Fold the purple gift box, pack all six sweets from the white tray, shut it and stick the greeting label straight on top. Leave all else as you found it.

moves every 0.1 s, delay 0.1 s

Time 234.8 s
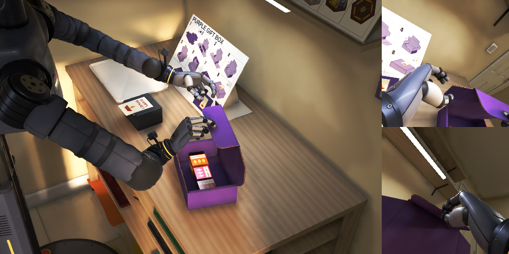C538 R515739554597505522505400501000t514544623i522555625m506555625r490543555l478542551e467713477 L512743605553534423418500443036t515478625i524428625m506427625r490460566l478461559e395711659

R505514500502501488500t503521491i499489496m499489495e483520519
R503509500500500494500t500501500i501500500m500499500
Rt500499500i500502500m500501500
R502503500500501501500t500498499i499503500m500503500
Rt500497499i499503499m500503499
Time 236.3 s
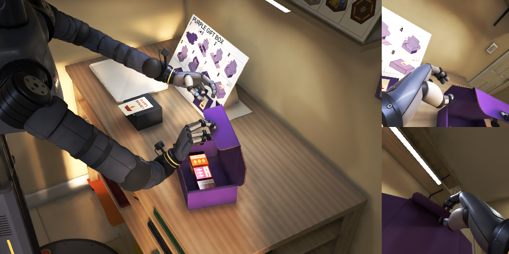C538 R515742554597489522490401497016t515533624i524564625m506564625r490540566l478539559e461721484 L513743605553534423418500443036t515478625i524428625m506427625r490460566l478461559e395711659

R483498495t500492500i500509500m500507500e490509483
R475495493i499506500m500505500e486511478
R477494488502499504500t500496500i499505500m500504500e485510471
R489496479505495510500i499500500e487506462
R501498472508493513500e492498459
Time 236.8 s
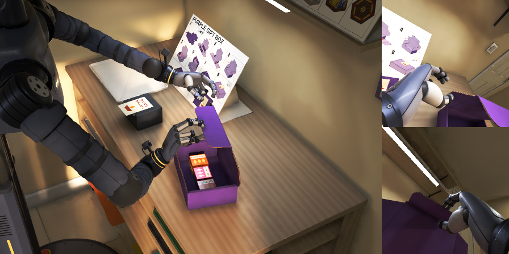C538 R505740550597494523495400495035t515525624i524575625m507574625r490540566l479539559e456725474 L513743605553534423418500443036t515478625i524428625m506427625r490460566l478461559e395711659

R506499469509493515500i500498500m500498499
R505499470509493515500i501500500m499500500
R504498471509492515500t501505499i500498500m500498500r500500499l500500499
R504498471509492515500t500499500m500497501r500500501l500501500
R505498471509492515500
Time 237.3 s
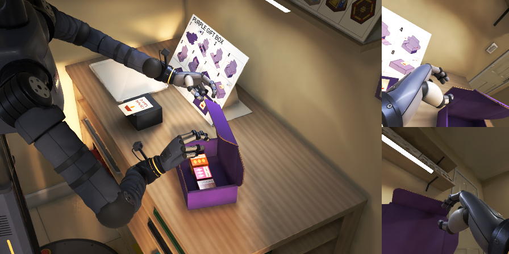C538 R507740535591515538524405480032t515526624i524572625m506573625r490540565l479539559e453721453 L513743605553534423418500443036t515478625i524428625m506427625r490460566l478461559e395711659

R505499471509492515500t500496500m500499500r500500501l500500501e497478465
R505499471509493515500e497475466
R504499471509493516500i500501500
R504499471509492516500 L500500500
R506499472509492515500t500499500m500501500
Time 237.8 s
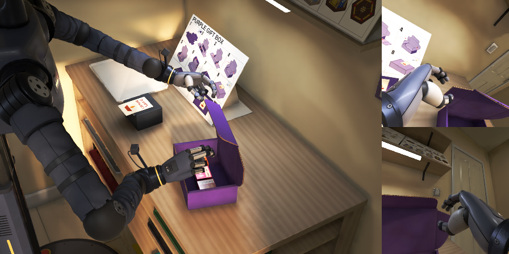C538 R509740520578532554553420471034t515522624i523571625m506571625r490540566l479539560e450709435 L513743605553534423418500443036t515478625i524428625m506427625r490460566l478461559e395711659

R508499473509492515500
R509500478507493513500
R508501485505495510500
R507501491504497507500e491494490
R507501493504497506500e481506491
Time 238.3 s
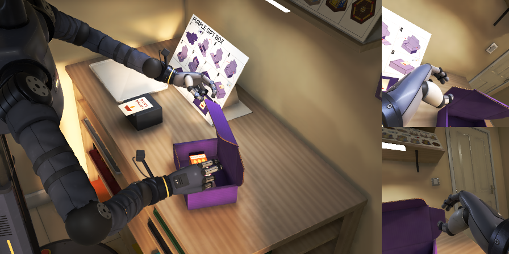C538 R512740510563539567572439469035t515522624i524572625m506572625r490540566l479539560e445697422 L513743605553534423418500443036t515478625i524428625m506427625r490460566l478461559e395711659

R506502493503497506500e470516490
R507501492503497506500e465522493
R510501491504497506500e464525497
R512501491504497507500e467525502
R513502492504497507500e473523505
